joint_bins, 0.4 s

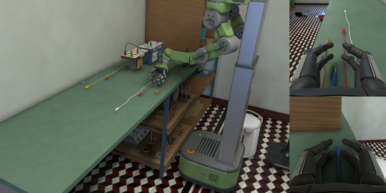R joints -19 -35 74 33 65 131 -24, 371 -336 26, -3 -96 -28, -100 3 1, 22, tips 18 -19 146, 18 19 146, -18 19 147, -18 -18 146. L joints -20 -38 82 39 75 131 -33, 398 303 51, -1 87 -49, 100 0 -2, 22, tips 18 19 147, 18 -19 146, -18 -19 147, -18 19 147. Torso joints 688. Base. Camera -277 1800 742, 40 -80 -44, -89 -46 3

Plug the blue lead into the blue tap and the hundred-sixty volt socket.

128 129 127 128 128 127 128 27 128 132 128 128 125 128 128 125 128 128 132 128 128 128 128 128 128 128 128 45 128 128 128 128 128 128 128 128 128 128 128 128 128 128 128 128
